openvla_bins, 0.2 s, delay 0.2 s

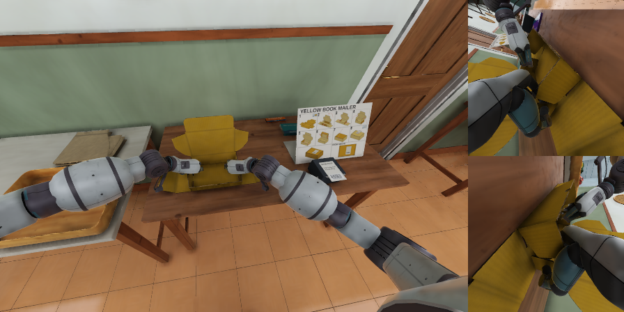R 16 36 835, 2 -20 98, -100 9 3, 7, tips 24 39 133, 26 78 135, 8 54 92. L -216 69 819, -13 14 98, -98 11 -15, 0, tips 24 -47 132, 28 -65 135, 9 -56 78. Base. Head -9 47. Camera 1460, 0 -68 -73

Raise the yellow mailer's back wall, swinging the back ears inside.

128 127 128 142 126 130 18 128 128 128 128 128 128 128 128 128 128 128 128 128 128 128 0 128 128 128 128 128 128 128 128 128 128 128 128 128 128
